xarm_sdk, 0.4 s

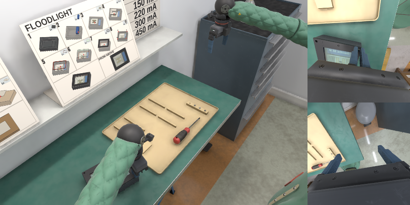R 759 -410 235, 0 0 -100, 0 -100 0, 110. L 566 295 60, 0 0 -100, -99 13 0, 8. Camera 150 557 863, 56 -48 -68, -67 -75 -2
right.set_servo_cartesian([758.8, -409.6, 235.1, 179.9, 0.1, 0.0])
right.set_gripper_position(850)
left.set_servo_cartesian([565.9, 295.3, 59.9, -179.9, -0.1, -97.6])
left.set_gripper_position(62)

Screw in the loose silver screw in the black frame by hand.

right.set_servo_cartesian([758.9, -409.7, 235.1, 179.9, 0.1, 0.0])
left.set_servo_cartesian([565.5, 295.2, 60.6, -180.0, -0.1, -147.7])
left.set_gripper_position(50)
